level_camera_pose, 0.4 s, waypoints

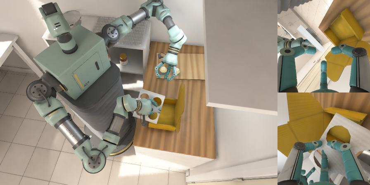R 87 889 385, 71 69 17, -64 51 58, 9, tips 0 -13 143, 9 8 144, -8 8 144. L 130 820 546, -29 68 -68, 34 73 59, 44, tips 0 30 132, 26 -15 133, -26 -15 133. Base. Camera 1099, -2 87 49, 100 2 0
R522722346571569517436551558009t500500500i500500500m500500500 L532705387471568432534573559044t500500500i500500500m500500500 B500500500

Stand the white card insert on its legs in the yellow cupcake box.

R537738357567573491429568521001t500504498i496493497m505493496 L553725419496593463538535585044t500501501
